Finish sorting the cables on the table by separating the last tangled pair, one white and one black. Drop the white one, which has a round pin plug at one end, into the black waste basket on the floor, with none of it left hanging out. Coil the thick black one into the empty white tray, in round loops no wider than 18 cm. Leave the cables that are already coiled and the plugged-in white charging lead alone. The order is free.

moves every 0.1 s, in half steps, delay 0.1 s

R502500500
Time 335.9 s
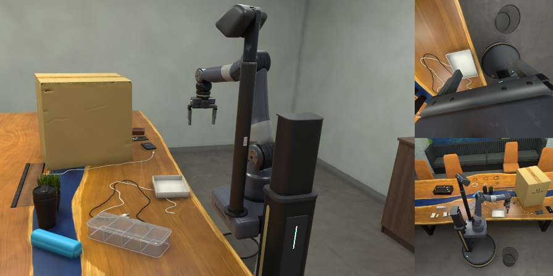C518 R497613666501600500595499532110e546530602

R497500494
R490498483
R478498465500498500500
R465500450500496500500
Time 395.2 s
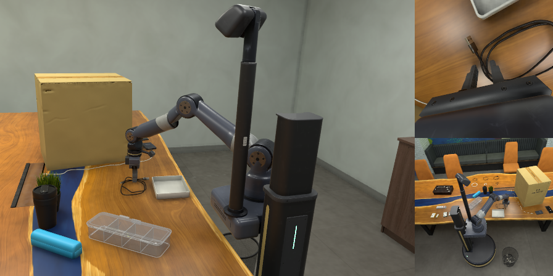C518 R420685650501600500512500401031e485580619

R502498498
hold
R502498500
hold
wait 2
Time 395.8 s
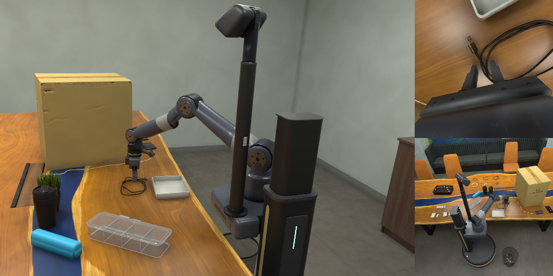C518 R420685650501600500512500401030e485580619

hold
R502498500500500502470
hold
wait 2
R502498498
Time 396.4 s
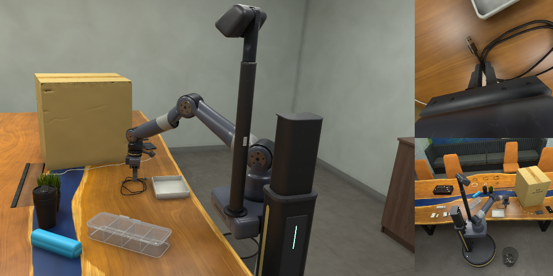C518 R420685650500600500512500401007e485580619

hold
hold
hold
hold
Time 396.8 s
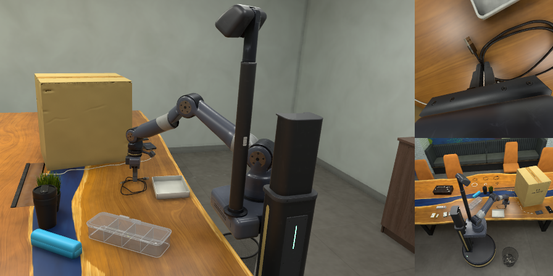C518 R420685650500600500512500401006e485579619

hold
hold
R502490500500496500500
R502478500500490500500
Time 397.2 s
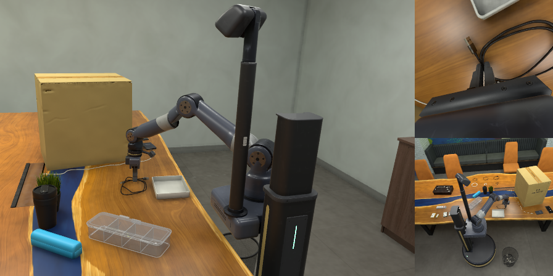C518 R420685650500600500513500401006e485579619

R502462498500484500500
R502450498500478500500
R502432498500468500500
R506420497500460500500
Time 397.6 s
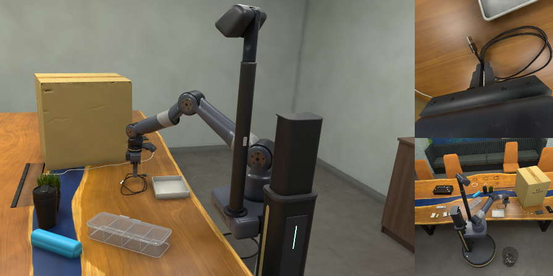C518 R420676650500600500526500404006e488574618

R513402495500452500500
R519394492500446500500
R529392489500440500500
R540400484500438498500
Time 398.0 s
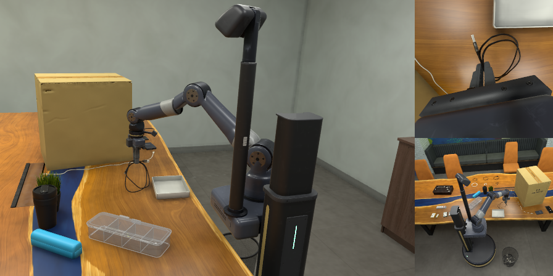C518 R423655649499600501560501420006e495561614

R554414480500438498500
R567434475498440500500
R582452471498442500500
R594466468500442500500
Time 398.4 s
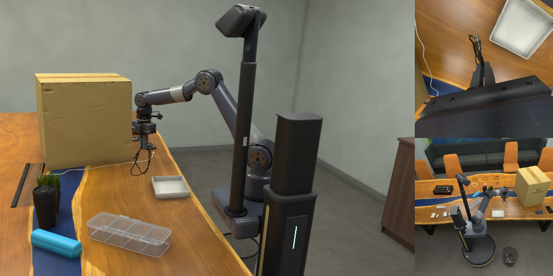C518 R435639644500600500589500455006e509547609

R600484467500444498500
R604498465500446498500
R596506468500452498500
R585506473500460500500
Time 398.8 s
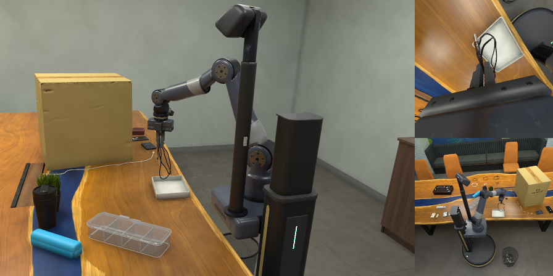C518 R456636637500600500600500494006e525536602

R569506479500468500500
R554504484500474500500
R538504488500482498500
R525502493500488498500
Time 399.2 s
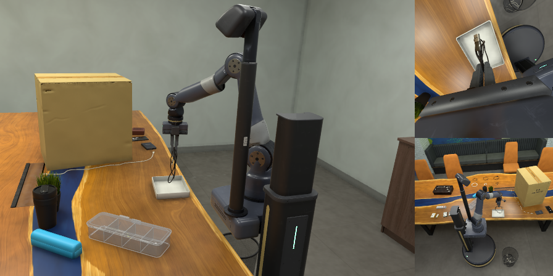C518 R469637633499600500599500515006e532533599

R512500497
hold
hold
hold
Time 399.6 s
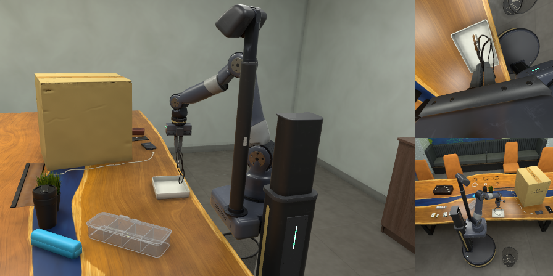C518 R472638632500600500598500521006e534532598

hold
hold
hold
hold
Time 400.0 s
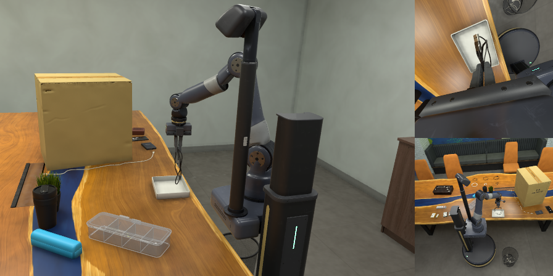C518 R472638632500600500598500521006e534532598

hold
hold
hold
hold
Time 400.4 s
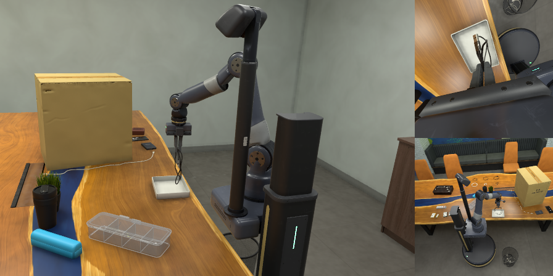C518 R472638632500600500598500521006e534532598

hold
hold
hold
hold
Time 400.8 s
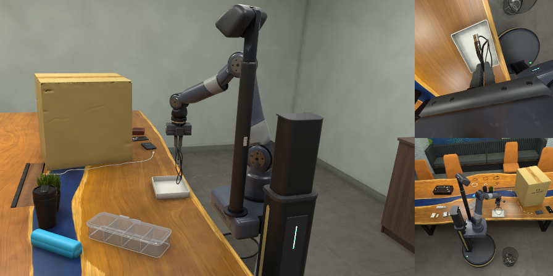C518 R472638632500600500598500521006e534532598

hold
hold
hold
R506504499
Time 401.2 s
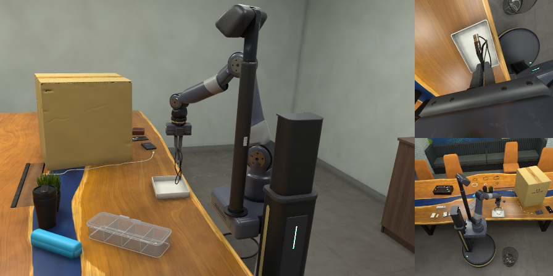C518 R472638632500600500598500521006e534532598

R510512499
R514520502500502502500
R516530502
R508536499
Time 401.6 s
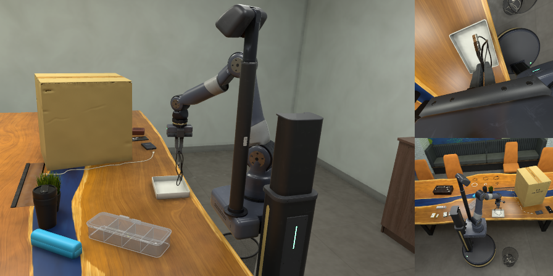C518 R474641632500600500598500520006e534532599

R496536496500498500500
R479532494500494500500
R467528490500492500500
R459528488500492500500
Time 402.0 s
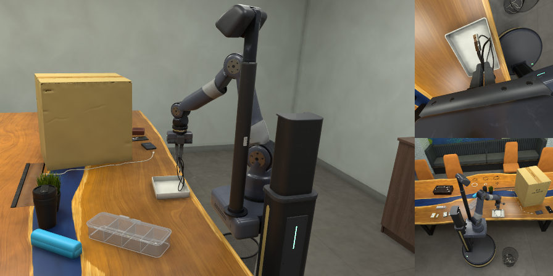C518 R471649631500600500597500522006e527535601

R457528487500492500500
R459532490500492502500
R463540490500492502500
R469544491500494500500
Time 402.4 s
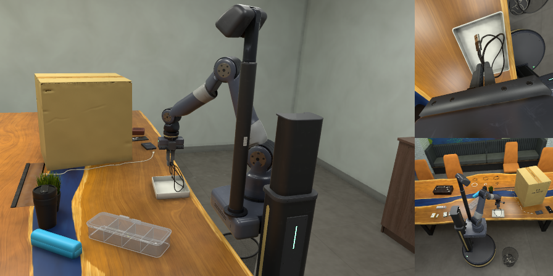C518 R462656629500600500596500528006e517540603

R473546493500496500500
R477548493500496502500
R481550494500496502500
R487554495
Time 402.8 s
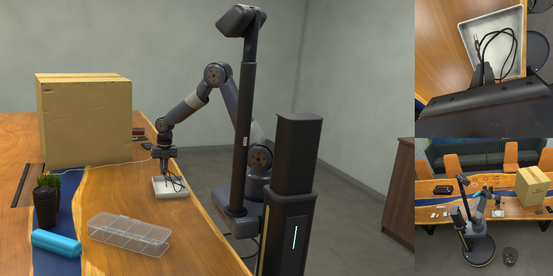C518 R456665627500600500595500531006e510544605

R490554497500498500500
R494548499
R496540500
R498528500
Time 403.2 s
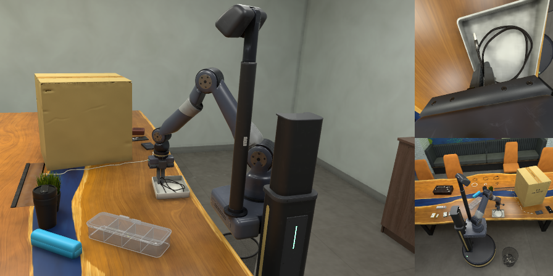C518 R454678626500600500595500533006e501552607

R500518498
hold
R502502500
hold
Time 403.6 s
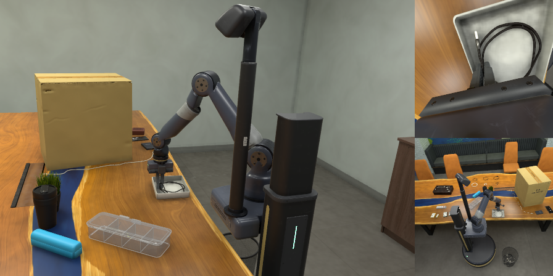C518 R453681626500600500595500533006e500554608

R502498500
hold
hold
hold
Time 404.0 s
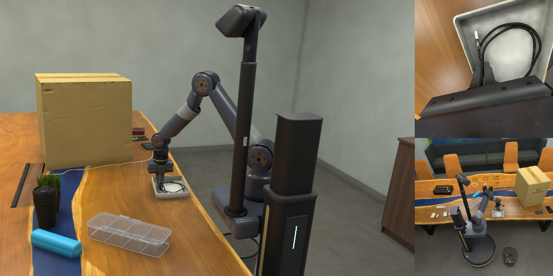C518 R453681626499600500595501533006e500554608

hold
R502498500500500500510
R502498500500500500507
hold
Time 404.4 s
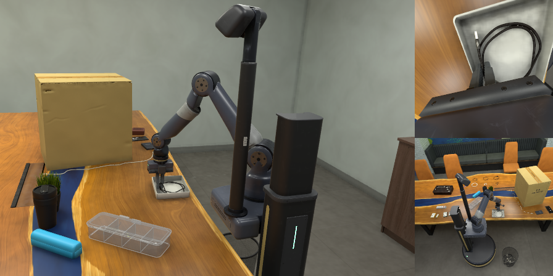C518 R453681626500600500595500532016e500554608

R502494500
R502486500
R502472498
R502458498500498500500
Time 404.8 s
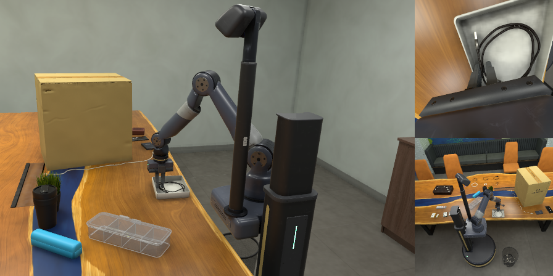C518 R453679626500600500595500532013e501552607

R504442498
R510430497500500500540
R521414492500500500540
R532406487500500498540
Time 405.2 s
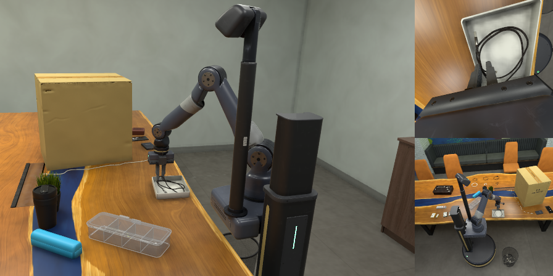C518 R455666626500600500594500533017e511544603

R542394482500500498540
R549388479500500500540
R547396479500498500540
R540410480
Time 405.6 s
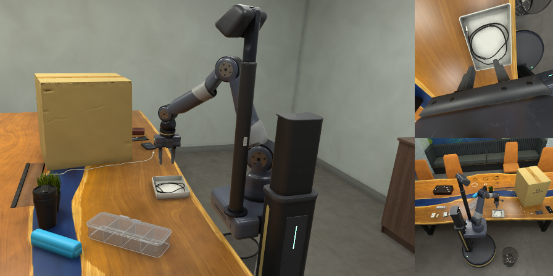C518 R462646623500600500594500533048e524535598

R532432485
R523456492
R513476495
hold
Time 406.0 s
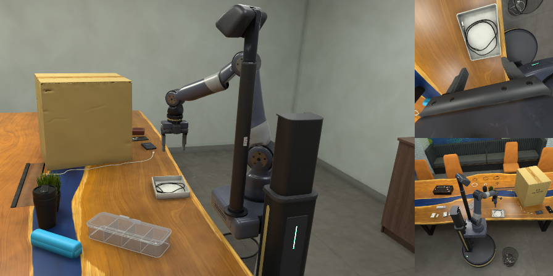C518 R469631620500600501594500534079e537530592

hold
hold
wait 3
R502500502
hold
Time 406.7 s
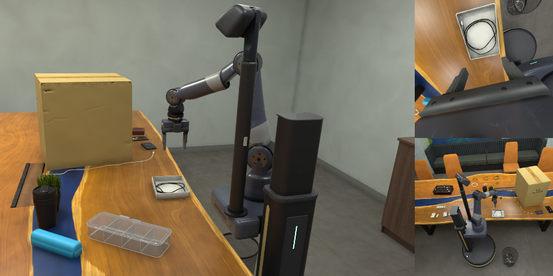C518 R469630619500600500594500534079e538530592

hold
hold
hold
hold
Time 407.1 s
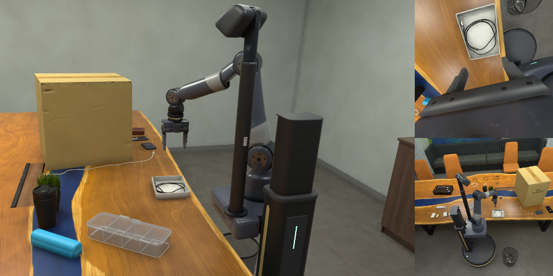C518 R469630619500600500594500534079e538530592

hold
hold
hold
hold
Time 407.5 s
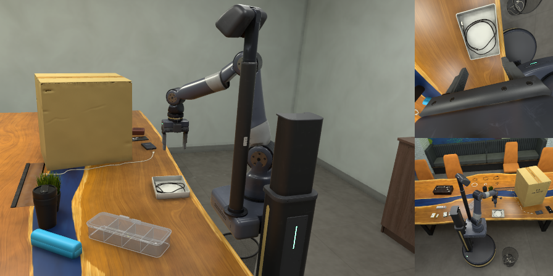C518 R469630619500600500594500534079e538530592

done
